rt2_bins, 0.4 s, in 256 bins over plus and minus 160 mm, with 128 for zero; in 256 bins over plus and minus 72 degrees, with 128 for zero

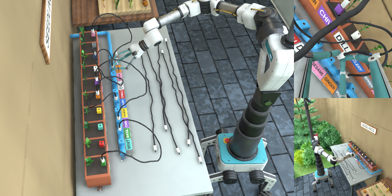R 807 -241 901, 82 22 -53, 43 -84 32, 9, tips 0 -13 198, -4 8 194, -10 5 198. Base. Camera 617 1095 2294, 0 -62 -78, -100 0 0

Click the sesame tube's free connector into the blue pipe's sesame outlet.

0 128 127 117 127 129 128 222 128 128 128 128 128 128 128 128 128 128 128 128
